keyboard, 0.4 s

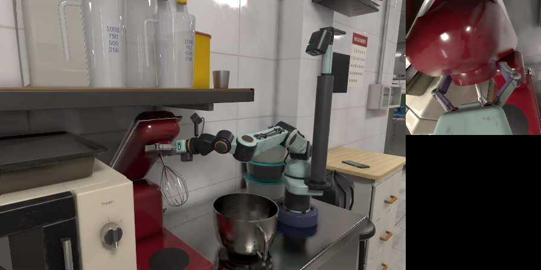R -128 170 718, -90 22 39, 44 32 84, 92. Camera 526, 0 17 99, 100 0 0

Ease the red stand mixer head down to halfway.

> x27
